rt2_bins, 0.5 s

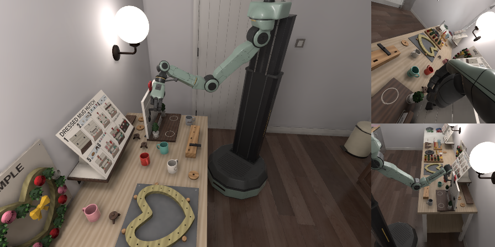R 672 -299 235, 12 -13 -98, 78 63 1, 11, tips 19 41 148, 31 70 150, 8 72 150, -13 51 67. Base. Camera 1325 604 896, -58 -58 -58, -71 71 -1

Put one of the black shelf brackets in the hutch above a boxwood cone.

0 131 123 124 127 128 128 255 128 128 128 128 128 128 128 128 128 128 128 128 128 128 128
